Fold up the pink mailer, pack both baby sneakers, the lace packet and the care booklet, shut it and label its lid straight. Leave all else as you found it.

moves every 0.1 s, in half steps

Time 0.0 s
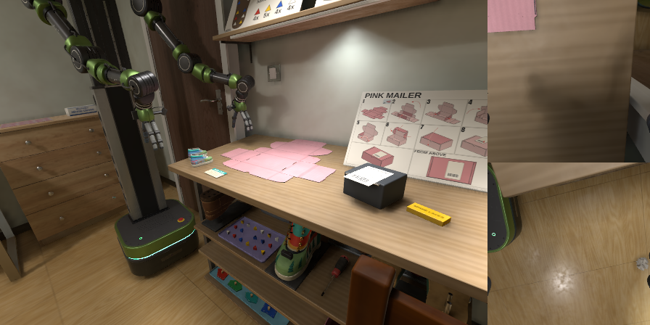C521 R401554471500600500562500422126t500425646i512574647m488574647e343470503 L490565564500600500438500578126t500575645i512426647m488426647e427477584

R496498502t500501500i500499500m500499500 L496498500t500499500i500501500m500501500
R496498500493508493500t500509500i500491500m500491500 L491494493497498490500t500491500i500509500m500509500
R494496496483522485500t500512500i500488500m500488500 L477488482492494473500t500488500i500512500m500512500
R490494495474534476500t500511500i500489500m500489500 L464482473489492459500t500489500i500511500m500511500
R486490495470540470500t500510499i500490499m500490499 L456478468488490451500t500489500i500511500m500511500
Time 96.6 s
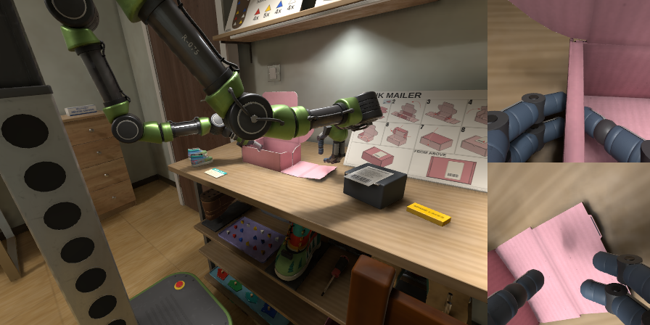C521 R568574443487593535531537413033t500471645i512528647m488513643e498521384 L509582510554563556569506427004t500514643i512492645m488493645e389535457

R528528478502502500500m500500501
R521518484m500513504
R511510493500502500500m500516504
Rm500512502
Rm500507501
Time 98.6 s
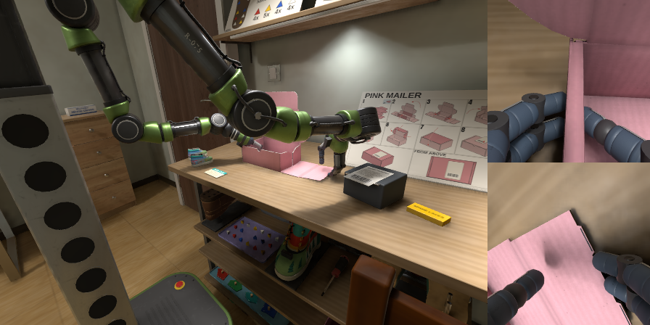C521 R568583444488593535532537413045t500471645i512528647m488537647e500519384 L509582510554563556568506427004t500514643i512492645m488493645e389535457

R491486507m500485499
R489480507m500484498
R487476509m500482498
R485472515m500481497
R482472519m500481497
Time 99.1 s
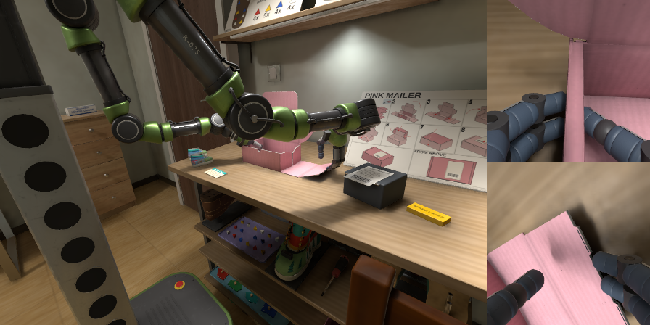C521 R567577444489593535531536412043t500471645i512528647m488534647e498521384 L509582510554563556568506427004t500514643i512492645m488493645e389535457

R478472522502500504500m500481496
R478476522502498504500m500481496
R487486513m500481496
R502498500
R515512489502502502500m500487498
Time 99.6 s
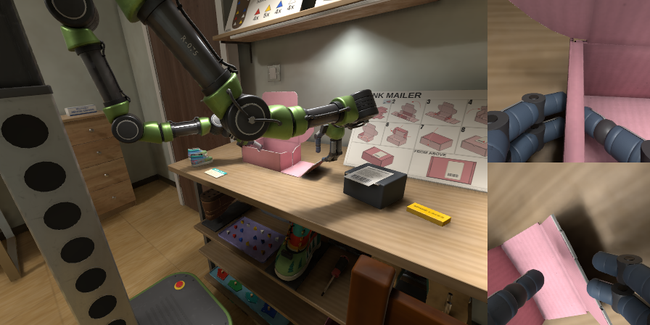C521 R566572445488593535532537413036t500471645i512528647m488520644e497521384 L509582510554563556569506427004t500514643i512492645m488493645e389535457

R524520482m500492500
R528526476m500496501
R528526474500502500500m500500501
R522518482m500502501
R511510493500502500500m500506501
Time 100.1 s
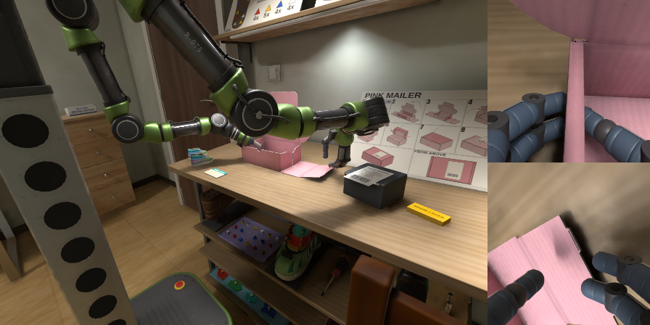C521 R571576440488593535531537413035t500471645i512528647m488518645e501519383 L509582510554563556569506427004t500514643i512492645m488493645e389535457

Rm500509501
Rm500509501
hold
R502506502
R504530500498502498500m500502500
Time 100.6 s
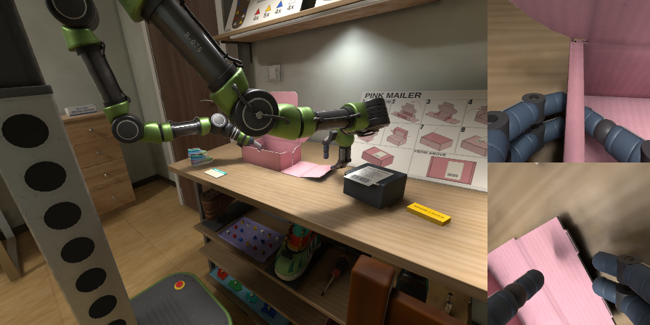C521 R571577440488593536530538412040t500471645i512528647m488527647e501519383 L509582510554563556569506427004t500514643i512492645m488493645e389535457

R506552502498504498500
R499548508500502500500
R491526517500498502500
R482508523500496502500
R478502528502496500500
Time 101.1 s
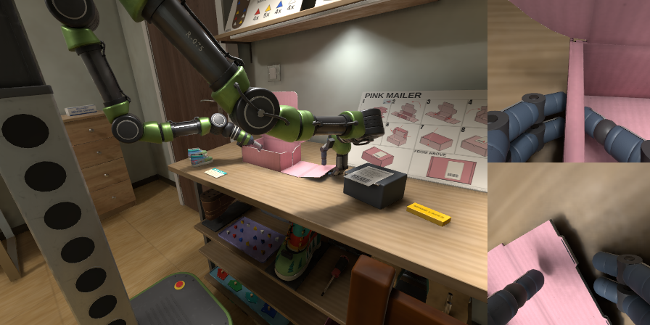C521 R569584443488593535531537412040t500471645i512528647m488528646e502518384 L509582510554563556569506427004t500514643i512492645m488493645e389535457

R466498543506496502500
R457494557508496503500
R455494557510498505500
R460494545512502505500
R472488530512504505500
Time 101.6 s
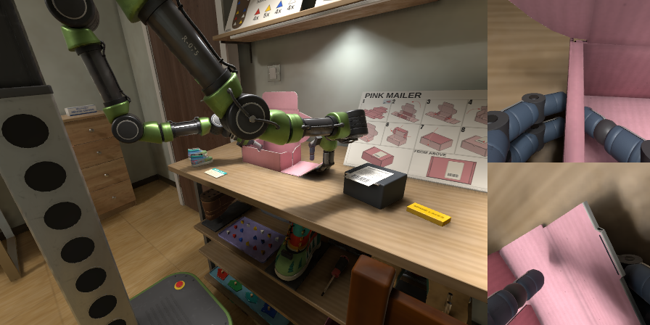C521 R561582453485590541531544416041t500471645i512528647m488530647e496521386 L509582510554563556569506427004t500514643i512492645m488493645e389535457

R478480518512504503500
R483466511512504503500m500497500
R483456509512504503500m500496500
R479444510512502505500
R471442516510500505500m500495500
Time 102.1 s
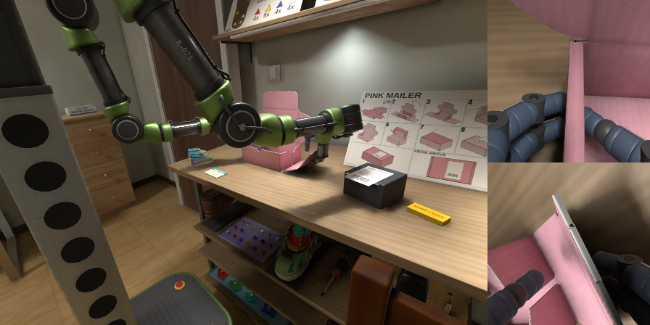C521 R556573455484586549528552419041t500471645i512528647m488530647e491525384 L509582510554563556569506427004t500514643i512492645m488493645e389535457

R464440521510498505500m500494499
R460444529508498505500
R459448537508498505500
R456456545506498504500
R454464548506498504500
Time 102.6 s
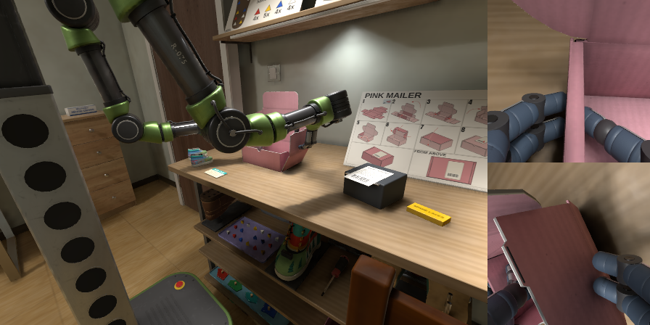C521 R547560463481582554528557422040t500471645i512528647m488528647e485528384 L509582510554563556569506427004t500514643i512492645m488493645e389535457

R452474552504496504500
R452486550504496504500
R460492545502496504500
R491492515502498502500
R522490482502502500500t500501500
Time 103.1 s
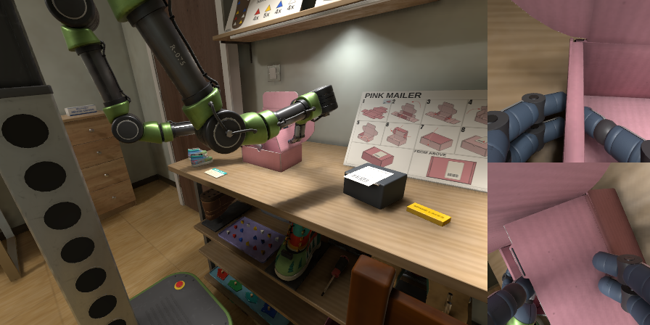C521 R540557470478581554529559424042t500470645i512528647m488530647e481528386 L509582510554563556569506427004t500514643i512492645m488493645e389535457

R548488452502506498500t500503499i500498499m500495499
R565490437500506498500t500501500i500501500m500499500
R574496430498506498500i500501500
R576502432498508496500i500501500
R554504452
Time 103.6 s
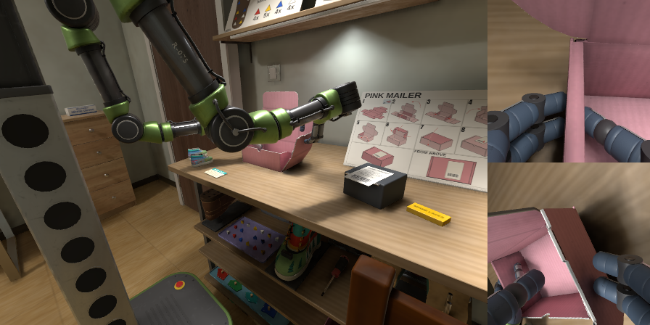C521 R552555457482581556526558423040t500471645i512528646m488528647e487527383 L509582510554563556569506427004t500514643i512492645m488493645e389535457

hold
R506502496498500500500
R502502502
hold
R504498502
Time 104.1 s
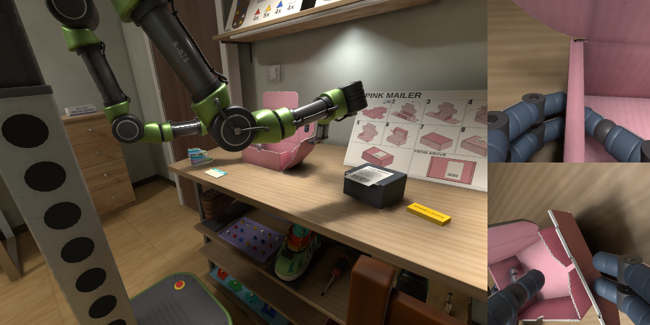C521 R556555454484582555526558423040t500471645i512528646m488528647e488526382 L509582510554563556569506427004t500514643i512492645m488493645e389535457

R513480493504496500500
R524462480508490501500
R535472467512488505500
R539496459509490507500
R544520455509494507500
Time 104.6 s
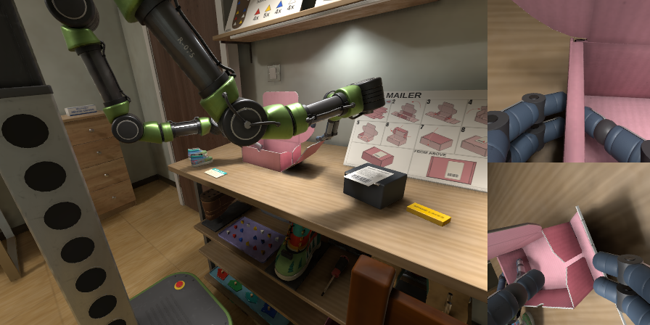C521 R561551448478577559529563428040t500471645i512528646m488528647e495523381 L509582510554563556569506427004t500514643i512492645m488493645e389535457

R545530459512496505500
R544536471512498503500
R541536485512498503500
R526526496
R514514501504500500500
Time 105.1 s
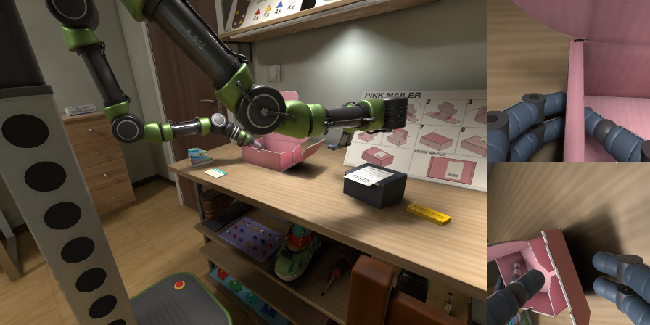C521 R570557443475571565529570434040t500471645i512528646m488528647e505517379 L509582510554563556569506427004t500514643i512492645m488493645e389535457

hold
hold
hold
hold
R506514498502496500500t500495500i500504500m500505500
R510524495504494498500t500490500i500510500m500510500
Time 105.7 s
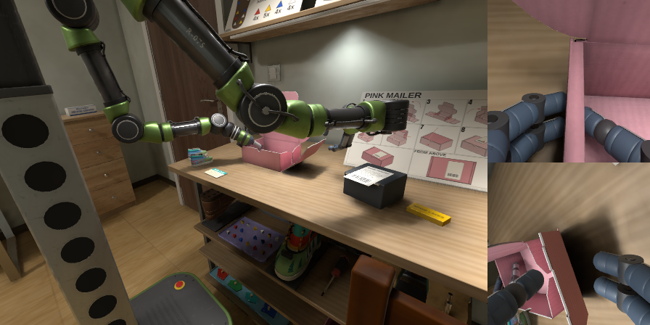C521 R570558442475571566530570435043t500469645i512530646m488530647e506516379 L509582510554563556569506427004t500514643i512492645m488493645e389535457

R517532491506494498500m500510500
R515540491
R508558497500502498500
R498574504496506498500
R485572517t500499500
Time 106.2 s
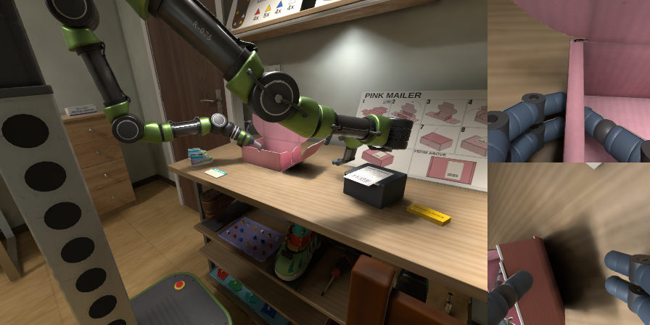C521 R571570441476570567531571437059t500462645i512538646m488538647e512511379 L509582510554563556569506427004t500514643i512492645m488493645e389535457

R478556528
R471542536498500498500
R469532540498498496500
R466510543504494494500
R466484545509490491500
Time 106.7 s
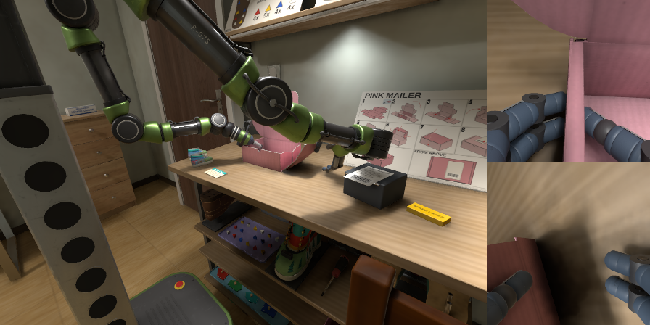C521 R565577449476570567534571438060t500461645i512538646m488538647e509513382 L509582510554563556569506427004t500514643i512492645m488493645e389535457

R464464553511486487500
R457458561511484485500
R451462566509486483500
R449472566506490480500
R451482562500496478500
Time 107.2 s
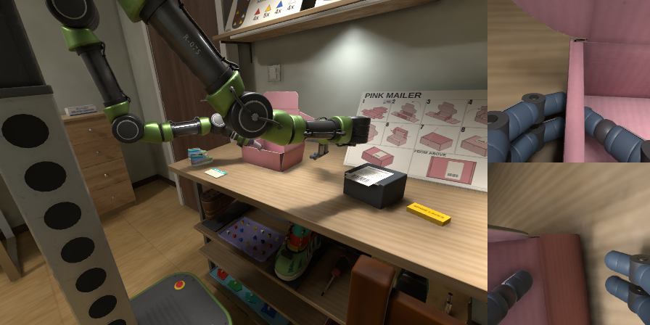C521 R555569462479569569549569446059t500461645i512538646m488538647e498520386 L509582510554563556569506427004t500514643i512492645m488493645e389535457

R453490556498500476500
R458494549496504474500
R462496543496506472500
R465504541492508469500t500497501
R465514539491508467500
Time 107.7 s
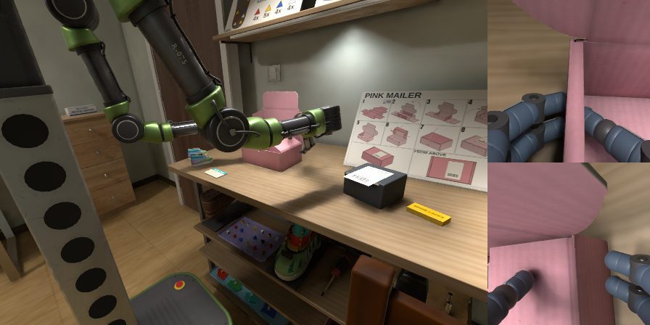C521 R546567472498575567560554442059t500462645i512538646m488538647e484528386 L509582510554563556569506427004t500514643i512492645m488493645e389535457

R469526532489512467500t500497501
R478530522489512467500
R487522511492510477500
R496512506
hold
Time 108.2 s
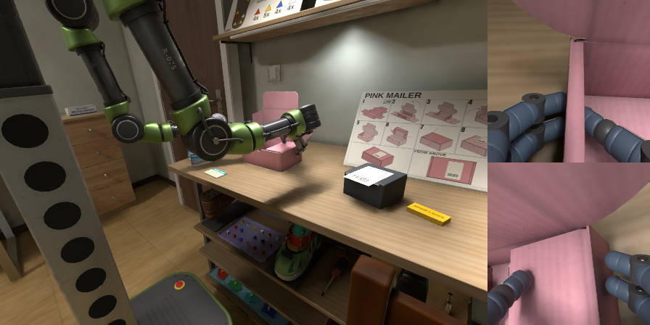C521 R542571475515577562564539435061t500459646i512538646m488538647e473531384 L509582510554563556569506428004t500514643i512492645m488493645e389535457

Rt500501500
hold
R504506502498500498500t500504499i500496500m500496500
R506516498495504484500t500512499i500488500m500488500
R509528493490506469500
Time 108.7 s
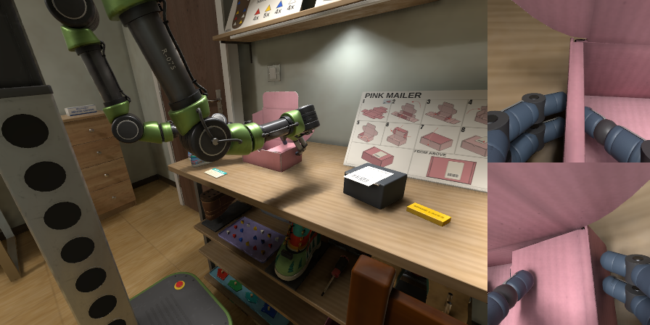C521 R543572475520577560566535433051t500464645i512532646m488533647e472532383 L509582510554563556569506428004t500514643i512492645m488493645e389535457

R509534491489508459500t500512500i500488500m500502500
R509532493490506455500t500497500i500489500
R504528494494506453500t500501500i500501500m500498500
R504524496498504454500t500505498i500499499m500491499
R504520498499504460500t500508499i500501499
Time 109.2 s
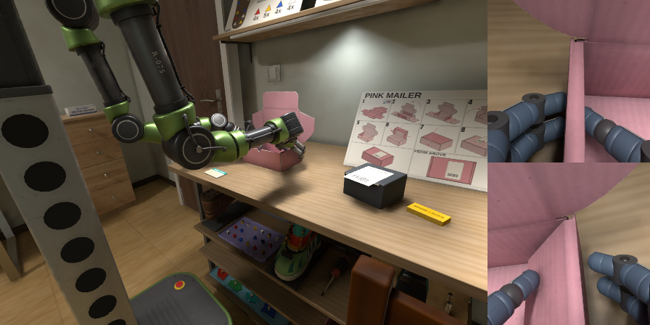C521 R545577473546570555570510429043t500468645i512524646m488531647e463534379 L509582510554563556569506428004t500514643i512492645m488493645e389535457

R504518498501502468500
R504514498502502480500t500506500i500498500m500496500
R504512500501500490500t500506499i500497500m500496500
R504512502494500494500t500507499i500496500m500496500
R506514502491500491500t500508498i500495499m500495499
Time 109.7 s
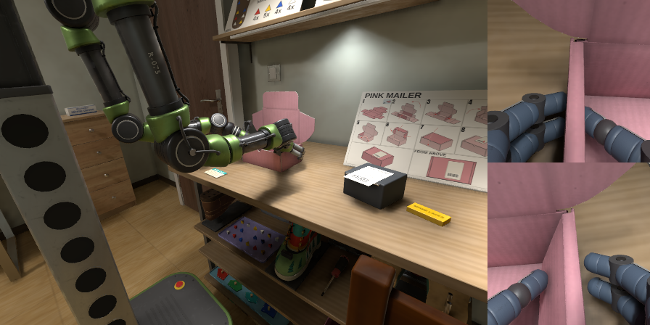C521 R545580473557562554570498429028t500476644i512520646m488522646e459535377 L509582510554563556569506428004t500514643i512492645m488493645e389535457

R506516502489500489500t500508498i500494499m500495499
R506516500489500489500t500508499i500494499m500494499
R504514500t500508498i500495499m500495499
Rt500509498i500496499m500495499
R506512498496500500500i500495499
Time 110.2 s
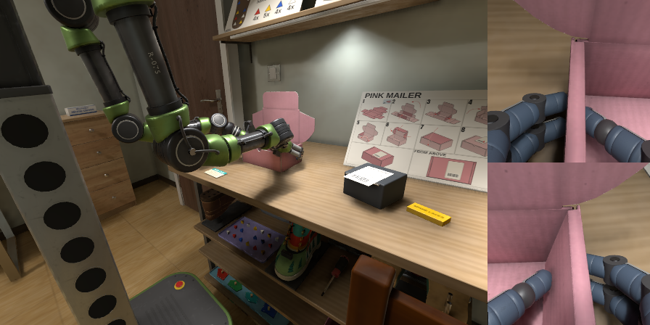C521 R545581473561561552570490429020t500479644i512516645m488515645e459535377 L509582510553563556569506428004t500514643i512492645m488493645e389535457

R506512498t500509497i500494498m500497499
Rt500510497m500497499
Rt500511497i500493498
R506514498498502500500t500512497m500496499
R506514496496502498500t500512496i500492497m500496498
Rt500513496i500491497m500495498
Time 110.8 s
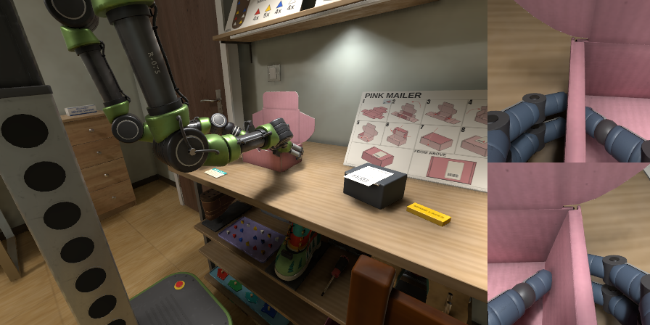C521 R545581473561560551570489429019t500479643i512516645m488514644e459535377 L509582510553563556569506428004t500514643i512492645m488493645e389535457

Rt500514495i500490496
R504508498498500502500t500515495m500494498
R504504498500500504500t500516495i500489496
R504500498505500508500t500516494m500493497
R504498496511500513500t500517494i500488495m500492497
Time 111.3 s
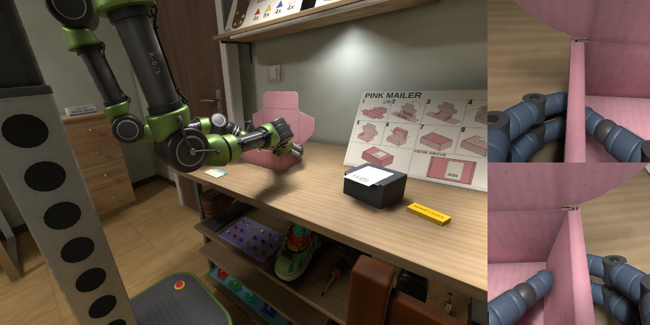C521 R545581473560561552570492429018t500480643i512516645m488514644e459535377 L509582510553563556569506428004t500514643i512492645m488493645e389535457

R504496496515500515500i500487495
R504494496517500517500t500520492i500485494m500489496
R504494498519500518500t500521492m500488496
R506494498517500515500t500521491i500485494m500487495
R504496498513500513500t500520491i500485494m500485494
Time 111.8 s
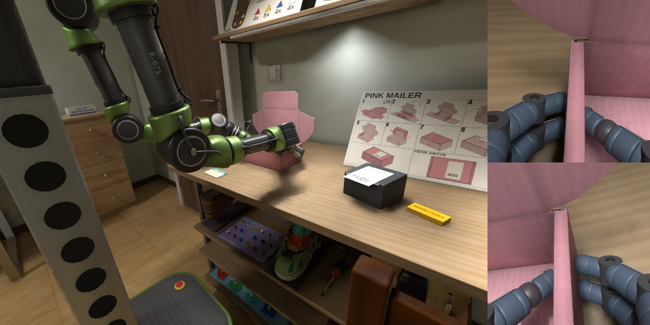C521 R546580473552562559570510429010t500486642i512512644m488513644e460535377 L509582510554563555568505427004t500514643i512492645m488493645e389535457

R502496500509500509500t500519491i500484493m500483493
Rt500517492i500484493m500483493
R500498502t500516493i500484494m500482493
Rt500517492i500484493m500482492
Rt500518491i500483492m500481491
Rt500520490i500482492m500480491
R500498502500500500500t500518492i500484493m500482492
